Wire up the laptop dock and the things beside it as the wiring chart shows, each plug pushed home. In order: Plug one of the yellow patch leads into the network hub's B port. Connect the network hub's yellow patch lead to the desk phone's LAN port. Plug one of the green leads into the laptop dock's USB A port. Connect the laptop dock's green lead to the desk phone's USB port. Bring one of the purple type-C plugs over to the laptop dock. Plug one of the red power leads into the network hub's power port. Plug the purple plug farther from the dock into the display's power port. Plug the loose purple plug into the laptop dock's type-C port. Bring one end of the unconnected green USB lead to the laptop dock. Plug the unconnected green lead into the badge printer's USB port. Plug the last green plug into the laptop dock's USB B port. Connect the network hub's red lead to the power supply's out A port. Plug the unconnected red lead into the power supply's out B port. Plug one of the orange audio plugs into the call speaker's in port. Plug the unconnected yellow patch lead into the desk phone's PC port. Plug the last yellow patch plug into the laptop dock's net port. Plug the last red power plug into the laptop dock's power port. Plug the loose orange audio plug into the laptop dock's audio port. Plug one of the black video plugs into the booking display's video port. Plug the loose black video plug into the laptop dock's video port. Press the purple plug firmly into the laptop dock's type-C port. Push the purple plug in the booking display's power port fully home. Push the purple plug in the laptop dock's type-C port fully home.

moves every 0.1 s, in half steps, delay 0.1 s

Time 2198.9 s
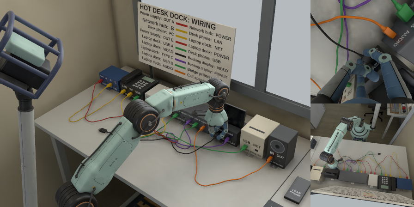C535 R546781580500600505563496578023t500528602i517501648m486501647e473712531

R502504503508496493500
R501502502505500497500
R502502503500504500500
hold
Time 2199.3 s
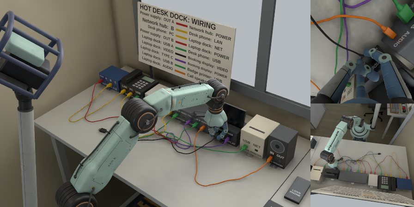C535 R546781580502600509562492578023t500528602i517501648m486501647e472709529

R502500503500500500500
R502500503500498500500
hold
R502502503
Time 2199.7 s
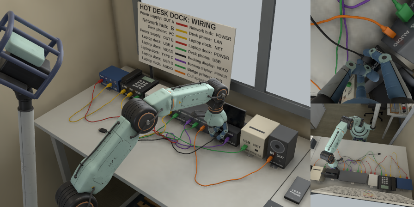C535 R546781580502600508563493578023t500528602i517501648m486501647e472710530

hold
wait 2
R501502502
R500502500
R499500498
